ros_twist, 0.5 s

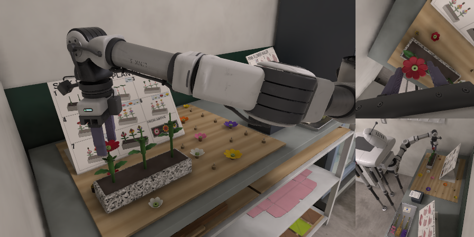R 566 537 177, 0 0 -100, 77 -64 0, 57. Base. Camera 73 671 443, 75 -52 -40, -58 -81 -4

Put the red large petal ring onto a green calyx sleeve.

twist: {linear: {x: 0.001, y: -0.001, z: -0.043}, angular: {x: 0.00, y: 0.00, z: 0.00}}
gripper: {position: 0.072}
cmd_vel: {linear: {x: 0.000, y: 0.000}, angular: {z: 0.000}}
